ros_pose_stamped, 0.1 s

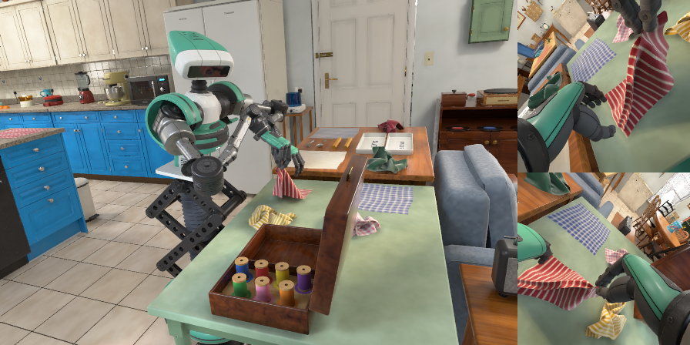R 401 -59 155, 0 -1 -100, 100 -1 0, 0, tips 15 36 126, 23 49 125, 8 50 126, -10 43 56, -22 41 51. L 379 90 76, 0 1 -100, -98 18 0, 53, tips 15 -14 125, 21 -81 126, 4 -82 125, -13 -83 122, -28 -84 109. Base. Camera 812 -1269 564, -37 87 -32, 93 36 -9
right_pose: {position: {x: 0.4008, y: -0.0586, z: 0.1548}, orientation: {x: 0.711, y: 0.703, z: -0.004, w: 0.006}}
right_gripper: {position: 0.0000}
right_thumb: {thumb_x: 0.0150, thumb_y: 0.0364, thumb_z: 0.1255}
right_index: {index_x: 0.0231, index_y: 0.0492, index_z: 0.1253}
right_middle: {middle_x: 0.0083, middle_y: 0.0495, middle_z: 0.1262}
right_ring: {ring_x: -0.0101, ring_y: 0.0428, ring_z: 0.0560}
right_little: {little_x: -0.0218, little_y: 0.0414, little_z: 0.0509}
left_pose: {position: {x: 0.3791, y: 0.0899, z: 0.0755}, orientation: {x: -0.640, y: 0.768, z: 0.004, w: 0.003}}
left_gripper: {position: 0.0527}
left_thumb: {thumb_x: 0.0152, thumb_y: -0.0142, thumb_z: 0.1245}
left_index: {index_x: 0.0208, index_y: -0.0813, index_z: 0.1255}
left_middle: {middle_x: 0.0037, middle_y: -0.0824, middle_z: 0.1255}
left_ring: {ring_x: -0.0127, ring_y: -0.0830, ring_z: 0.1218}
left_little: {little_x: -0.0276, little_y: -0.0835, little_z: 0.1093}
base: {forward: 0.0000, left: 0.0000, turn_left: 0.000}

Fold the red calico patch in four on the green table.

right_pose: {position: {x: 0.4007, y: -0.0586, z: 0.1548}, orientation: {x: 0.711, y: 0.703, z: -0.004, w: 0.006}}
right_thumb: {thumb_x: 0.0170, thumb_y: 0.0590, thumb_z: 0.1175}
right_index: {index_x: 0.0206, index_y: 0.0404, index_z: 0.1211}
right_middle: {middle_x: 0.0056, middle_y: 0.0391, middle_z: 0.1202}
right_ring: {ring_x: -0.0106, ring_y: 0.0423, ring_z: 0.0565}
right_little: {little_x: -0.0213, little_y: 0.0412, little_z: 0.0510}
left_pose: {position: {x: 0.3758, y: 0.0828, z: 0.0654}, orientation: {x: -0.632, y: 0.775, z: 0.002, w: 0.000}}
left_gripper: {position: 0.0496}
left_thumb: {thumb_x: 0.0152, thumb_y: -0.0147, thumb_z: 0.1245}
left_index: {index_x: 0.0208, index_y: -0.0812, index_z: 0.1256}
left_middle: {middle_x: 0.0037, middle_y: -0.0820, middle_z: 0.1255}
left_ring: {ring_x: -0.0127, ring_y: -0.0827, ring_z: 0.1218}
left_little: {little_x: -0.0273, little_y: -0.0849, little_z: 0.1096}
base: {forward: 0.0000, left: -0.0001, turn_left: 0.000}
